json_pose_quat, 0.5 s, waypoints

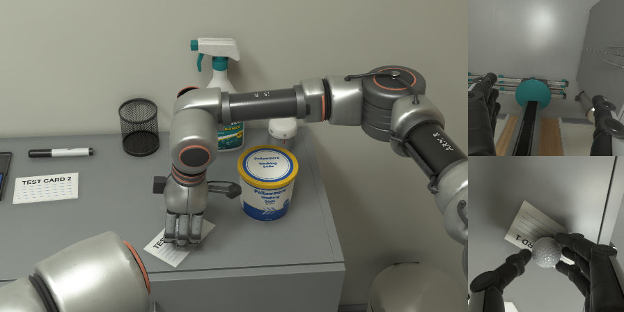R 481 -629 36, 12 -12 -99, 1 99 -12, 42, tips 0 -29 145, 23 20 145, 0 30 148, -23 20 145. L 548 -110 294, 0 0 -100, 0 -100 0, 126, tips 0 76 145, 23 -74 147, 0 -74 147, -23 -74 147. Camera 475 233 966, -8 -75 -66, -100 9 2
{"right": {"position": [0.481, -0.629, 0.036], "rotation": [0.062, 0.002, 0.996, -0.059], "gripper": 0.042, "thumb": [0.000, -0.029, 0.145], "index": [0.023, 0.020, 0.145], "middle": [0.000, 0.030, 0.148], "ring": [-0.023, 0.020, 0.145]}, "left": {"position": [0.548, -0.110, 0.294], "rotation": [0.000, 1.000, 0.000, 0.000], "gripper": 0.126, "thumb": [0.000, 0.076, 0.145], "index": [0.023, -0.074, 0.147], "middle": [0.000, -0.074, 0.147], "ring": [-0.023, -0.074, 0.147]}}

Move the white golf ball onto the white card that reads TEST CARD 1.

{"right": {"position": [0.475, -0.624, 0.082], "gripper": 0.081, "thumb": [0.000, -0.050, 0.145], "index": [0.023, 0.048, 0.146], "middle": [0.000, 0.049, 0.147], "ring": [-0.023, 0.048, 0.146]}}
